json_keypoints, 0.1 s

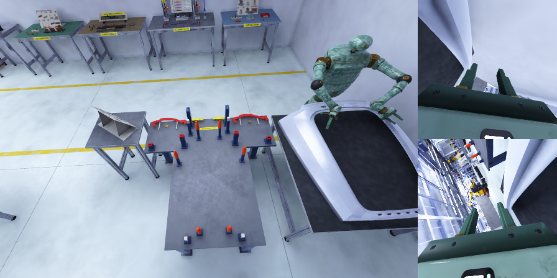R 629 -314 285, 78 -58 -22, -6 28 -96, 44. L 619 303 283, 76 61 -23, 6 29 95, 44. Base. Camera 1586 -1349 1481, -60 -1 -80, 5 100 -4
{"right": {"points": [535.4, -244.2, 311.6, 631.2, -323.0, 315.6, 627.3, -305.1, 254.5]}, "left": {"points": [527.1, 230.3, 310.4, 620.4, 312.4, 313.6, 616.7, 293.5, 252.1]}, "base": [0.0, 0.0, 0.000]}

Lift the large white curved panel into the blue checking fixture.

{"right": {"points": [535.6, -242.6, 288.5, 631.5, -321.4, 292.6, 627.5, -303.5, 231.5]}, "left": {"points": [527.8, 228.8, 287.5, 621.1, 310.8, 290.6, 617.4, 292.0, 229.0]}, "base": [-0.1, 0.0, 0.000]}
